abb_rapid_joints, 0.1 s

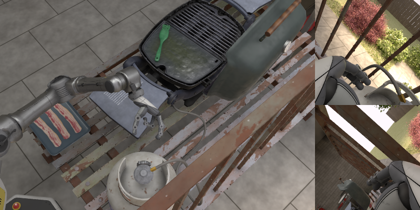R joints 52 50 -4 129 -108 58 -70, 482 -45 675, 0 100 -7, 100 0 0, 104, tips 9 -10 133, 25 112 135, 7 113 135, -11 113 131. L joints 33 62 4 101 100 -75 65, 646 353 494, -7 -91 -40, -95 -6 31, 79, tips 11 -4 134, 26 -98 136, 7 -99 135, -11 -43 71. Torso joints 670. Camera 659 -199 1747, 1 48 -88, 100 7 6
T_ROB_R: MoveAbsJ [51.8,50.4,-3.9,129.0,-108.3,58.2,-70.4], vmax, fine, tool0;
T_ROB_R: g_MoveTo 103.7;
T_ROB_R: Set_thumb [8.8,-9.9,133.1];
T_ROB_R: Set_index [24.9,112.2,134.9];
T_ROB_R: Set_middle [6.5,112.7,135.4];
T_ROB_R: Set_ring [-11.4,113.1,131.4];
T_ROB_L: MoveAbsJ [32.7,62.1,4.2,101.0,99.9,-75.5,64.7], vmax, fine, tool0;
T_ROB_L: g_MoveTo 78.9;
T_ROB_L: Set_thumb [10.9,-3.6,134.1];
T_ROB_L: Set_index [26.1,-98.2,135.5];
T_ROB_L: Set_middle [6.9,-99.3,135.2];
T_ROB_L: Set_ring [-10.7,-43.1,71.0];
Set_torso [669.9];

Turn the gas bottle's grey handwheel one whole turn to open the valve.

T_ROB_R: MoveAbsJ [51.8,50.4,-4.0,128.9,-108.3,58.2,-70.4], vmax, fine, tool0;
T_ROB_L: MoveAbsJ [33.7,63.0,5.3,99.8,100.9,-76.2,63.5], vmax, fine, tool0;
T_ROB_L: g_MoveTo 78.8;
T_ROB_L: Set_thumb [11.0,-3.7,134.2];
T_ROB_L: Set_index [26.0,-98.5,135.5];
T_ROB_L: Set_middle [6.8,-98.9,135.3];
T_ROB_L: Set_ring [-10.7,-43.1,71.1];
